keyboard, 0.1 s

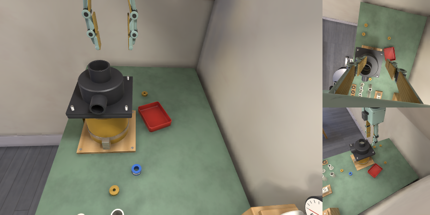R -113 239 505, 1 100 2, 99 -2 14, 78. Camera 581, 7 70 71, 100 -9 0

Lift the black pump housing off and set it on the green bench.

> a9 r3 s17
